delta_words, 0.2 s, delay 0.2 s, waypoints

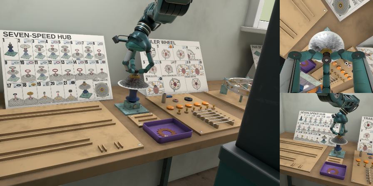R 7 219 900, 0 100 0, 65 0 76, 22, tips 0 -19 137, 17 10 137, -16 9 136. Base. Camera 367, 4 32 95, 99 -11 0

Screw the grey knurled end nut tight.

R left 2 cw 12 close 17t500504496i493496495m506496495 B500500500
